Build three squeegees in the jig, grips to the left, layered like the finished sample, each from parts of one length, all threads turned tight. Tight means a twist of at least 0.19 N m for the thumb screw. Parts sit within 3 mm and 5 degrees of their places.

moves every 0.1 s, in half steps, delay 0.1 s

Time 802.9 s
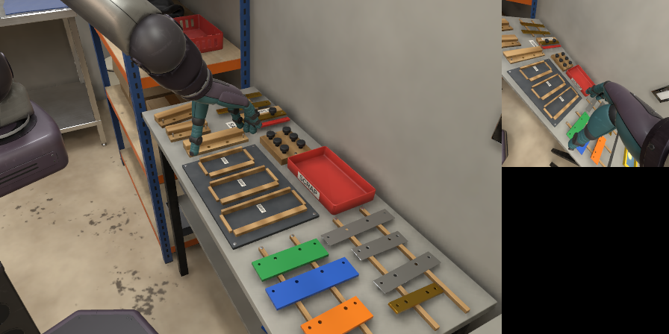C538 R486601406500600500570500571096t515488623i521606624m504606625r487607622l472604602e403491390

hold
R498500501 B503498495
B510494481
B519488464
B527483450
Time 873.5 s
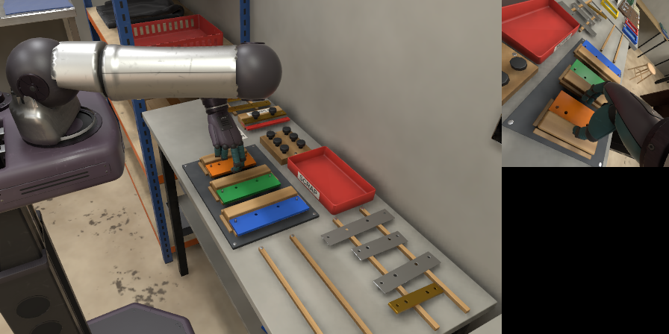C538 R487663473495599514545515412056t515511624i524582625m506582625r490541560l478540555e501573413

R508468490495500496500r500501503l501500502
R520458482487500494500r500500502
R534464471478500493500r500500502l501500501e495446522
R534476471477500491500r500499501l500500501e494446530
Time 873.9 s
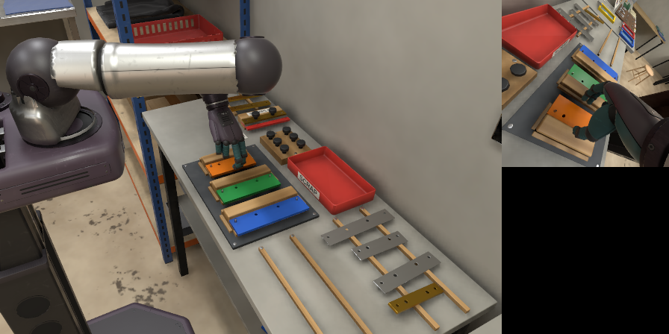C538 R489658471497599510545511411056t515511624i524582625m506582625r490541564l479539558e501569413

R521488481t500501500r500499501
Rr500499501
hold
hold
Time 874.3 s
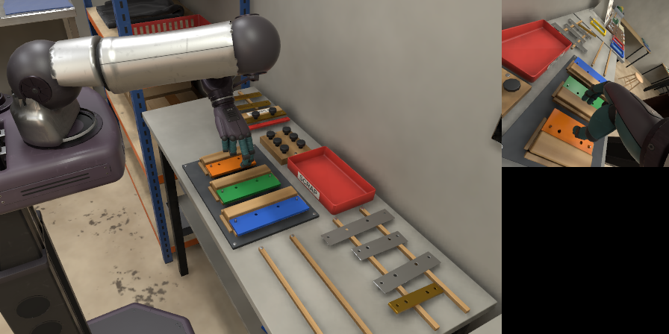C538 R493656467500600501545500411056t515511624i524582625m506582625r490540566l478539559e500563417

hold
Rt500499500i500501500m500499500
Rt499494501i498507501m499490497
Rt499486501i495515501m499470480
Rt500480499i494518499m499465461
Rt501483497i494516497m500474456
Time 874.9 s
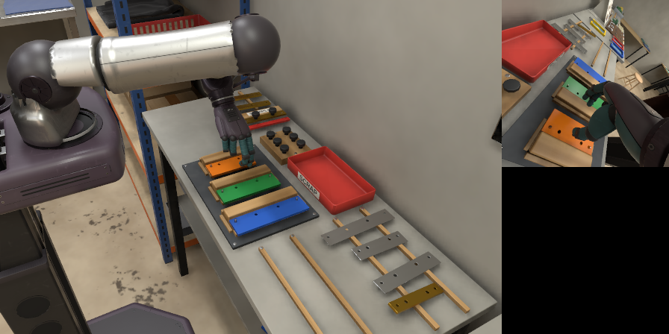C538 R493656467501600500545500411060t515505625i522590627m506569620r490540566l478539559e500563417

hold
Rt500495499m501498487
Ri499501500m501500495
hold
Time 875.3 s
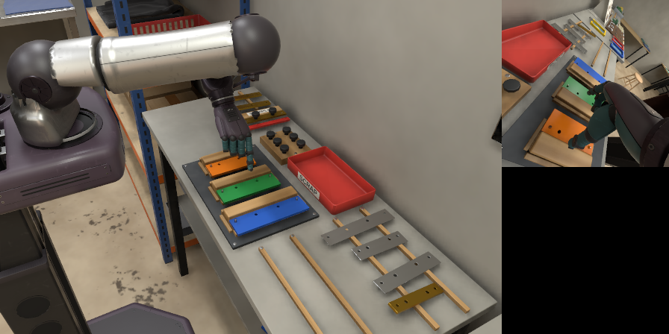C538 R493656467501600500545500411071t515489623i516606624m506544577r490540566l478539559e500563417

R506498491t500515502i499492502
R524500475t500517500i499488501
R548500452t500515499i500488501
R570498431t500509493
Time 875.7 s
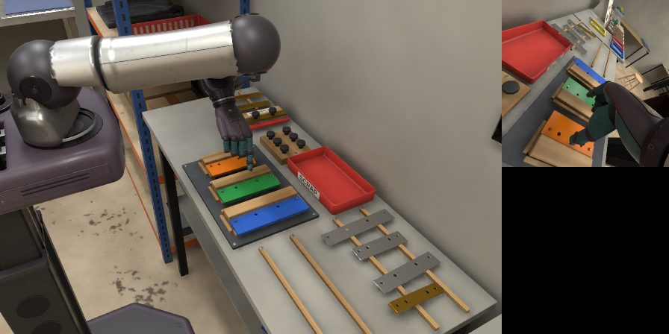C538 R495656466501600500545500411057t515499625i515598626m507544574r490540566l478539559e500562415

R586498416t501511486i500491490e494478421
R594498410t501510485i500490486e490478411
R596498406497498499500t501507489i501489483e487482418
R596498406t500505495i501493490e484482424
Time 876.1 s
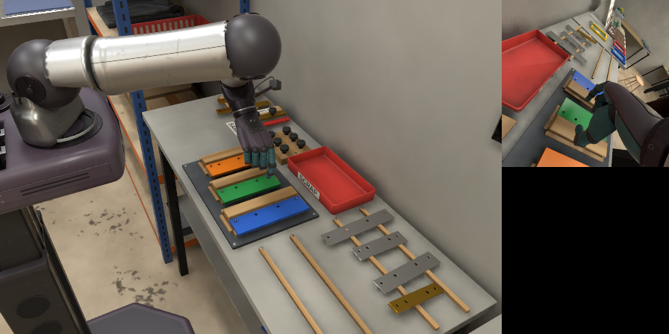C538 R509656453500600500545500411035t516514612i515583618m507544574r490540566l478539559e499558402

R598498405t500503498i501497495e483484430
R599498407t500503499i500501501e482486435
R599498407499498498500t500501500i500499500e482490443
R596498406e482494447
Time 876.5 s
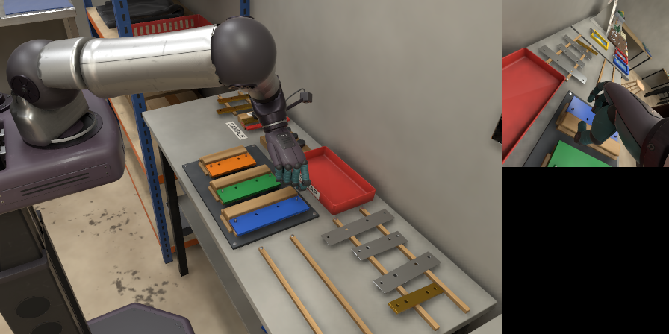C538 R527656436500600499546499411027t516518607i516577608m507544574r490540566l478539559e496555389

R596498406e484498453
R596498406i500499499e487502461
R598498408498498497500e489506469
R598498408e491512472
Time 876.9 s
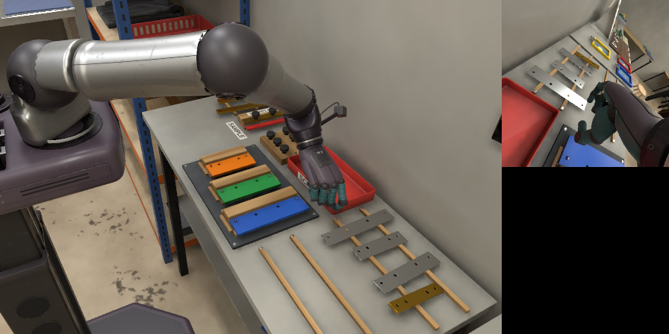C538 R544656419500600499547499412026t516519607i516575608m507544574r490540566l478539559e493554380

R598498408e495518477
R596498406e498524482
R596500409499498498500e500528488
R594508410e506538498
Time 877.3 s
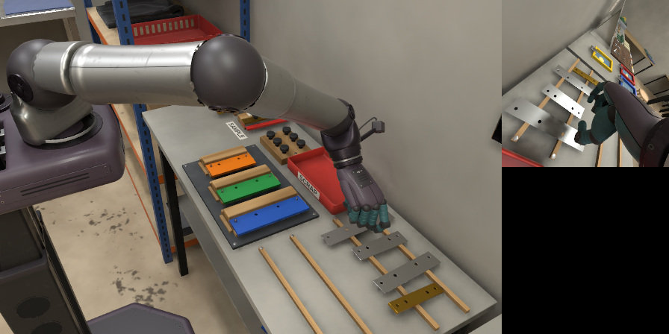C538 R562656403501600498548498412026t516519607i516575607m507544574r490540566l478539559e492557376

R587522417e510552505
R569544434
R547562455
R525564476
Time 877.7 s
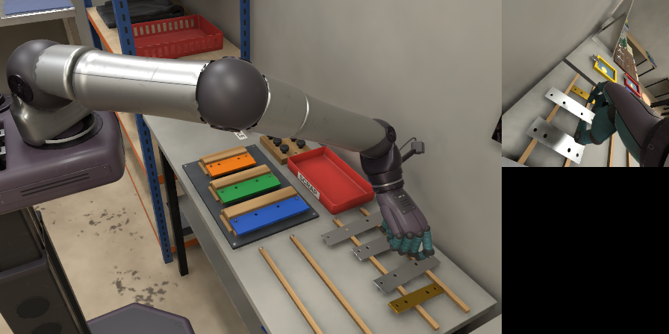C538 R578659388501600498548498412026t516519607i516575607m507544574r490540566l478539559e493565376

R511552491
R502530499
R499512503499500498500
hold
